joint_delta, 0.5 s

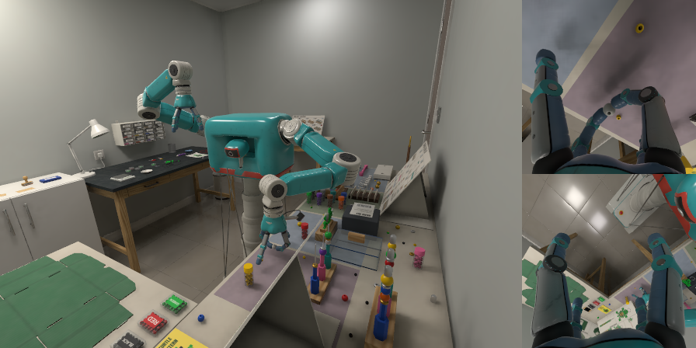R joints 107 36 -50 96 115 -114 2, 349 -60 398, 0 0 -100, 0 100 0, 126, tips 0 -73 123, 72 0 123, 0 72 123, -72 0 123. L joints 40 64 -41 99 -108 89 122, 451 383 26, 1 0 -100, 7 100 0, 12, tips 0 13 110, 87 0 116, 0 -12 111, -87 0 116. Torso joints 424. Base. Camera 1051 728 496, -81 -51 -29, -53 85 -5

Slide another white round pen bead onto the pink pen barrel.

L552569563462585580576488t500497498i496500502m500505497r500500500 B500500500
